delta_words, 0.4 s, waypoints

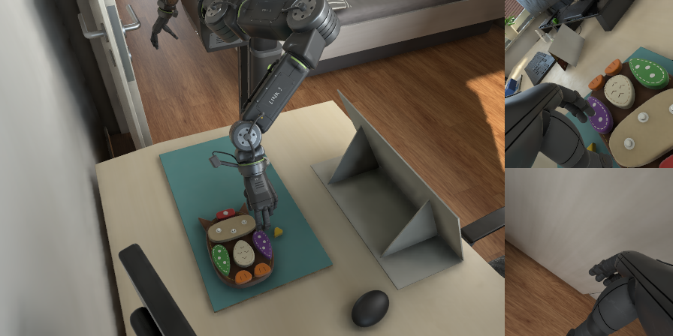R -384 883 1570, 27 96 8, -90 28 -34, 81, tips 13 -10 103, 18 89 104, 3 90 105, -11 90 102, -24 88 86. L 12 745 521, 0 100 -1, -38 0 92, 49, tips 13 -8 105, 20 -70 105, 5 -70 105, -8 -34 56, -18 -33 50. Base. Camera 1571, 0 74 67, 100 0 0

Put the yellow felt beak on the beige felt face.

R right 0 L right 55 down 6 away 2 ccw 8 open 1t500500500m500500500r500500500l500500500
